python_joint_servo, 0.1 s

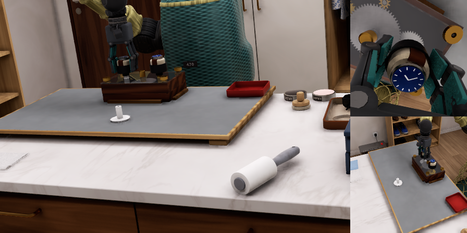R joints 142 30 48 106 -49 -73 53, 682 -107 136, 1 0 -100, 0 -100 0, 56. Torso joints 449. Camera 2530 615 540, -91 -28 -29, -25 96 -13
arm.servo_j([2.480, 0.521, 0.839, 1.845, -0.862, -1.268, 0.917])
arm.gripper.move(0.056)
torso.move(0.449)

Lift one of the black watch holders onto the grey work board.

arm.servo_j([2.484, 0.521, 0.841, 1.843, -0.858, -1.273, 0.915])
arm.gripper.move(0.045)
